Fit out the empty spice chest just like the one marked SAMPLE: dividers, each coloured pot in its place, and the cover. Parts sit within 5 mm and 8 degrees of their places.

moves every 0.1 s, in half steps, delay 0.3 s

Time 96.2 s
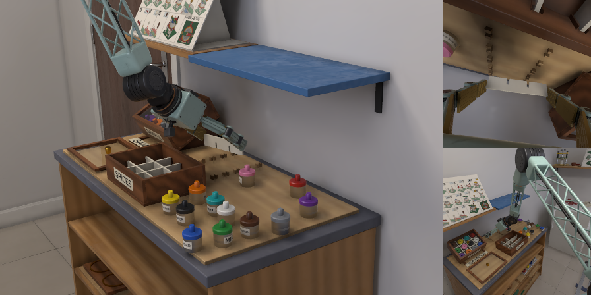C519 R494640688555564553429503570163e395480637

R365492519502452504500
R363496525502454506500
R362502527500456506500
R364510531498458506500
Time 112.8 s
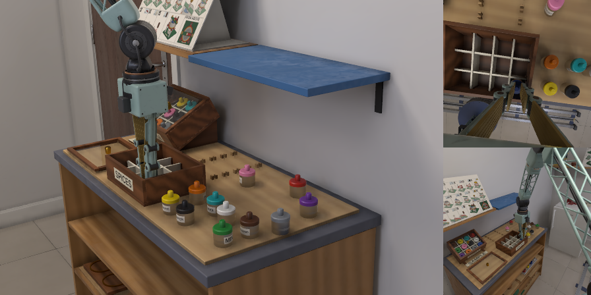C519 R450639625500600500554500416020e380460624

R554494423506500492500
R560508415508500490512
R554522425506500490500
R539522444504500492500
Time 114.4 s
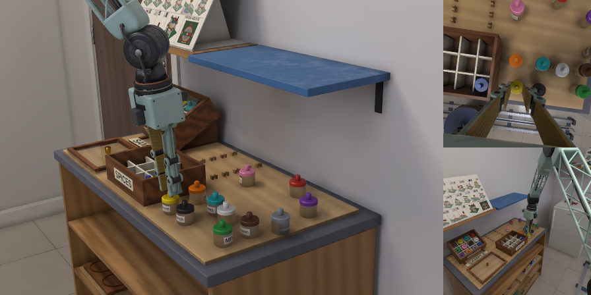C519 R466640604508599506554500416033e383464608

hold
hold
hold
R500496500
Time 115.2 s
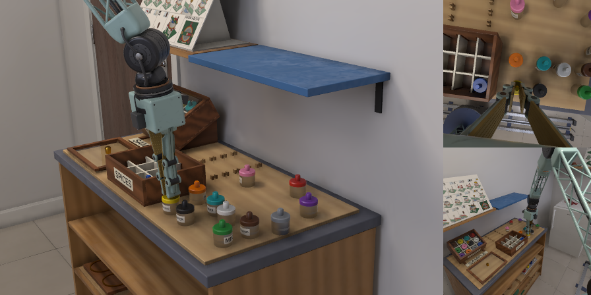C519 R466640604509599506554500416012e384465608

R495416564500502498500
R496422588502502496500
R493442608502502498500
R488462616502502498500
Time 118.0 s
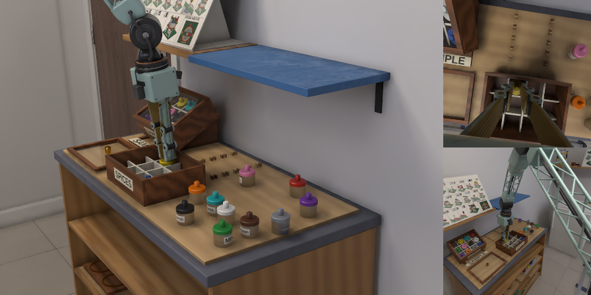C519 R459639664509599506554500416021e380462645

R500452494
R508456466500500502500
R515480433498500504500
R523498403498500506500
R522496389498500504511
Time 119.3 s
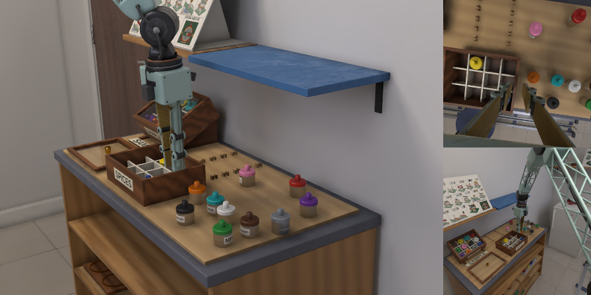C519 R468631618503600504554502416032e384464616

R521516407494502502500
R516512431
R508512464496500500500
R503512488
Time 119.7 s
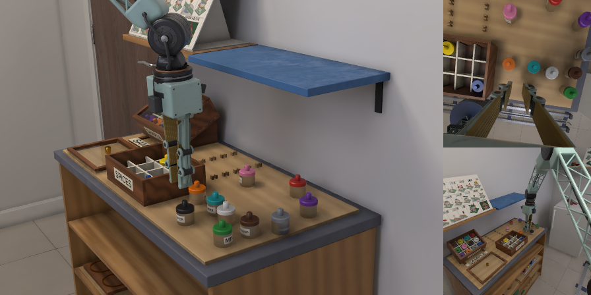C519 R473633598501600503554502416032e387468607

R500508502
hold
hold
R500514500
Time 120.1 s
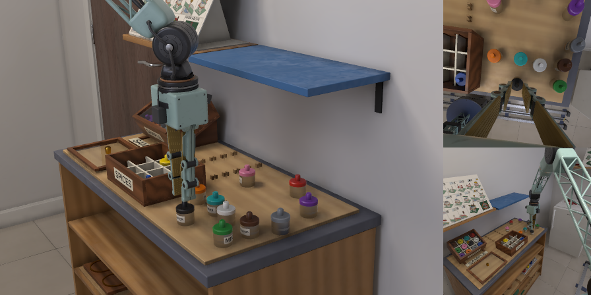C519 R475636588500600501554501416032e389472602

R500528500
R502530500
R500518502
R500506502
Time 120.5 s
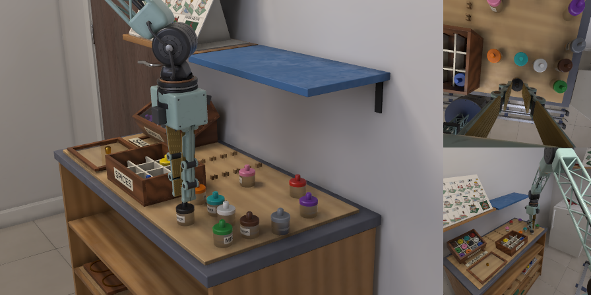C519 R475637588500600500554500416032e389473602

R500502500
hold
R500500500500500500468
hold
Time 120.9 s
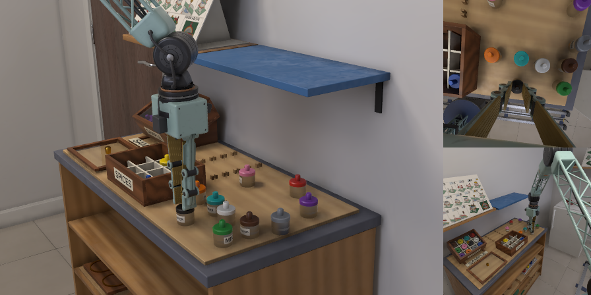C519 R475641589500600500554500416032e391475602

R500500500
hold
hold
hold
R500490500
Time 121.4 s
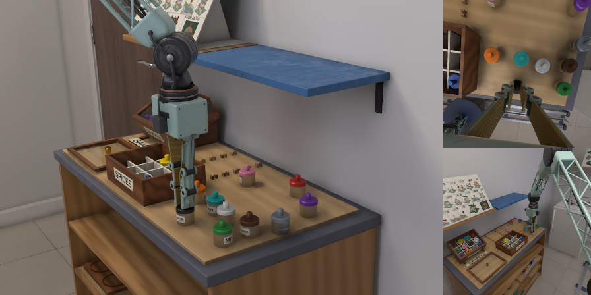C519 R475641589500600500554500416013e391475602

R500474500
R495458514
R486452539500500502500
R475448567
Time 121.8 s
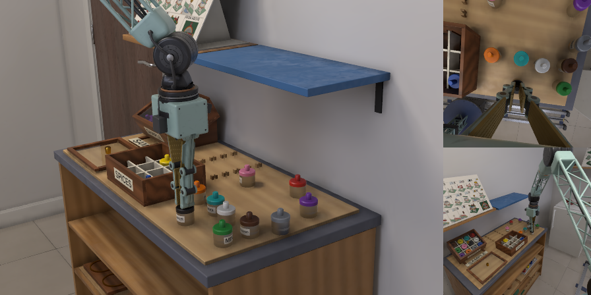C519 R475641589500600500554500416012e391475602

R468444586
R465444596
R463450600502500504500
R463458602
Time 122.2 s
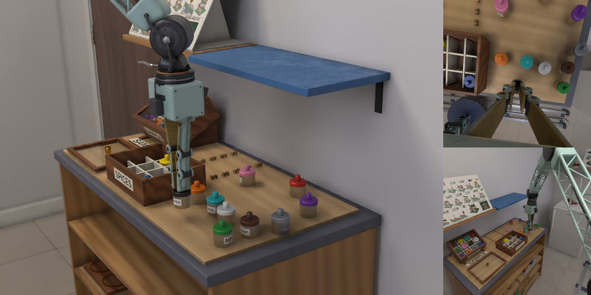C519 R472630598500600500554500416012e384464610

R463466604
R460480608
R460492610
R465506598502500500500
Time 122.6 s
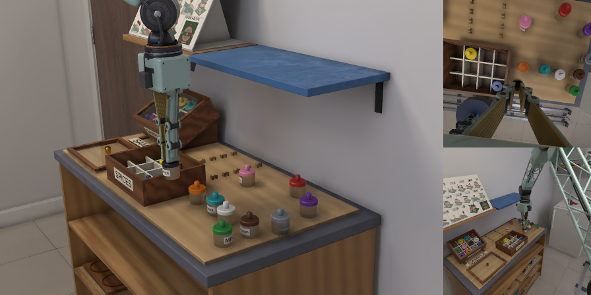C519 R465621616500600499554499416012e377457619

R472514577
R482518547
R491518522
R498512504
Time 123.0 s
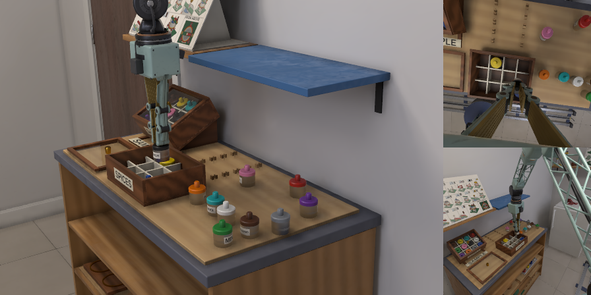C519 R457618638500600499554499416012e372452632

hold
hold
hold
hold
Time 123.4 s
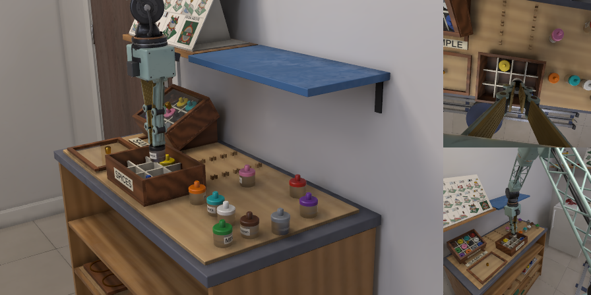C519 R455622645500600500554500416012e373453635

R500522500
R500546500
R500568500
R500572500
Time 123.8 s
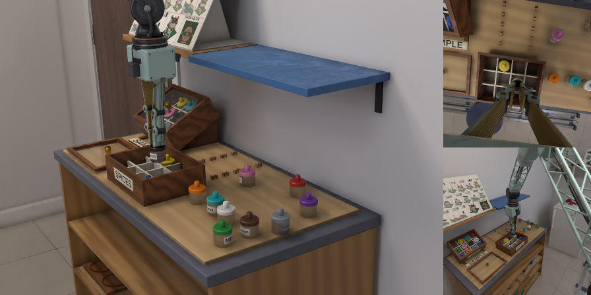C519 R455622644500600500554500416012e373453635

R500558500
R500538500500500498510
R500514500500500498508
hold
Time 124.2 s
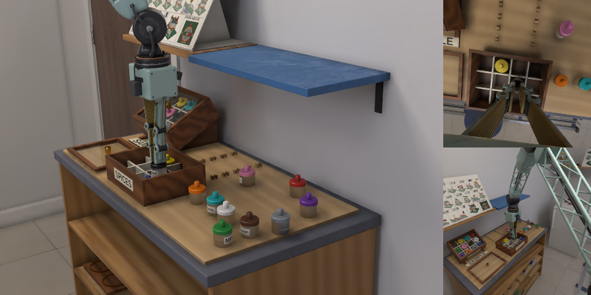C519 R455636644499600500554501416012e379460636

hold
hold
hold
hold
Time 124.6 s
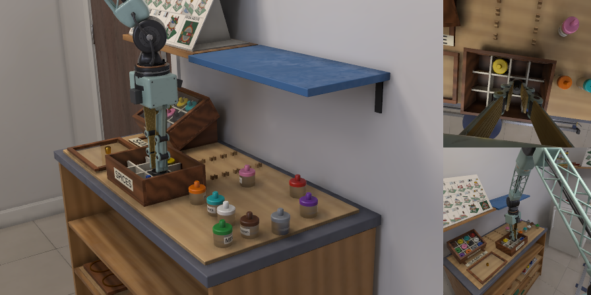C519 R455639644500600500554500416021e382462636

hold
R500476500
R502454496
R516454467
R533478434
R549496406
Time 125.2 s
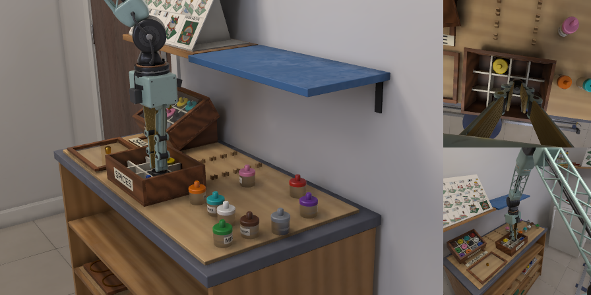C519 R455638645500600500554500416021e381461636

R553496395500500500512
R558496389
R558498387
R558502389
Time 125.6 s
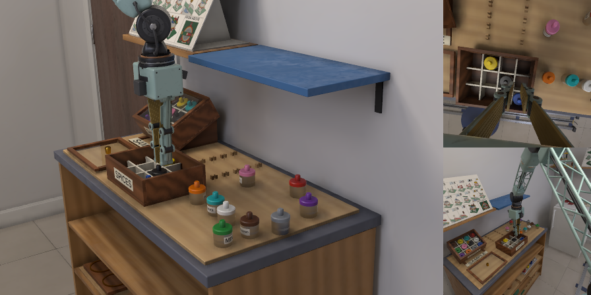C519 R462631630500600501554501416021e382462625

R558504389
R556506389
R558508389
R556508389
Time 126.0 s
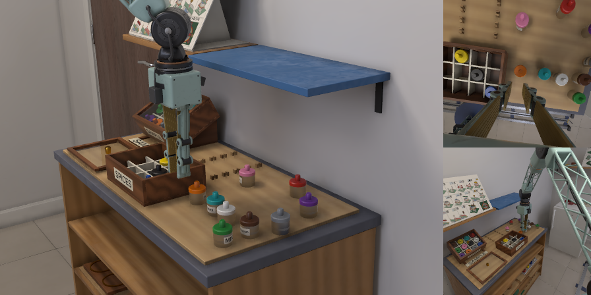C519 R474631607499600501554502416033e387469611

R558508389
R556510389
R554512393
R547514408
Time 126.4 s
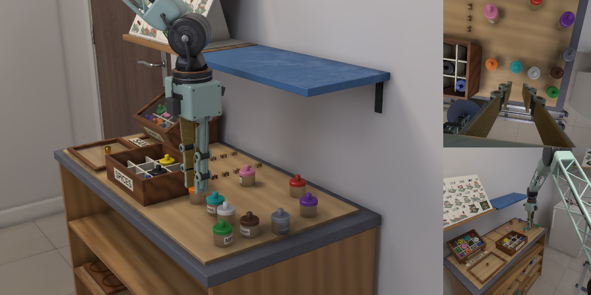C519 R486632584499600501554502416033e393479598

R535514432
R520512463
R507512488
hold
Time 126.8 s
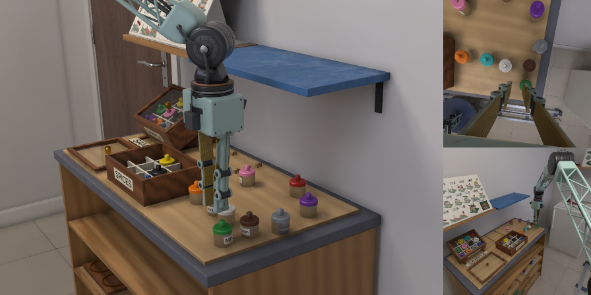C519 R496634563499600502554502416033e398491587

hold
hold
hold
hold
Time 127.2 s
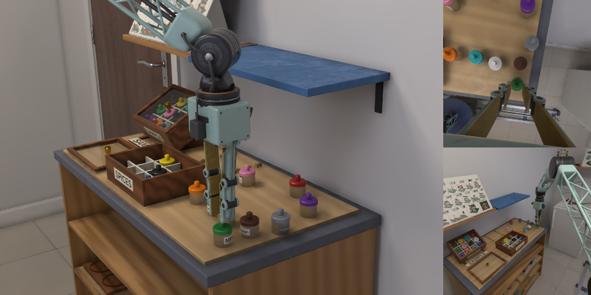C519 R497636560500600501554501416033e399492586

R500500500
R500508500
R500524500
R500530500
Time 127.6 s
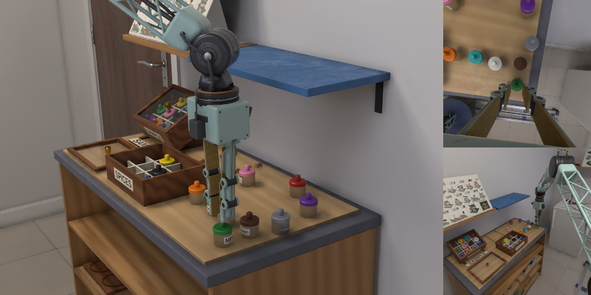C519 R497636560500600500554500416033e399492586

R500524500
R500510500500500500467
hold
hold
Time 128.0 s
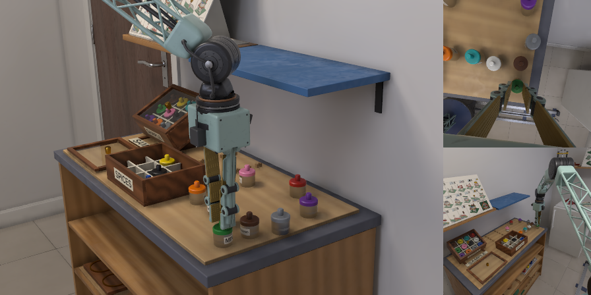C519 R497641560500600500554500416033e400494586

hold
hold
hold
hold
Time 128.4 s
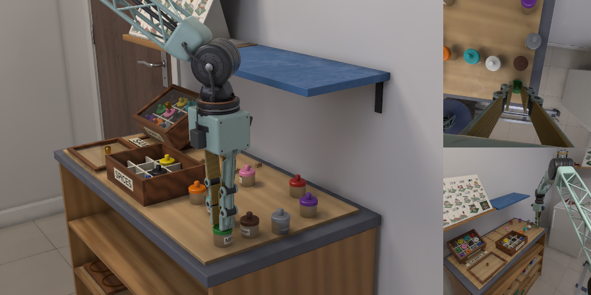C519 R497641560500600500554500416013e400495586

hold
R500490500
R500474500
R491460518
R476458547
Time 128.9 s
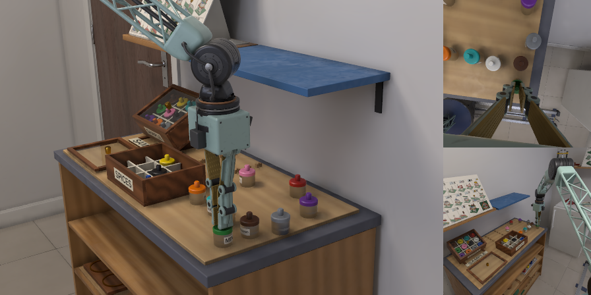C519 R497641560500600500554500416012e400495586

R458462578
R447462597
R441462607
R440464609
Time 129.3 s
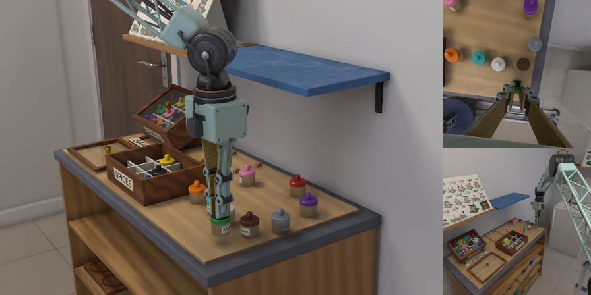C519 R495635564501600500554500416012e397488589

R440470609504498506500
R440472611
R440474611504500504500
R440476611
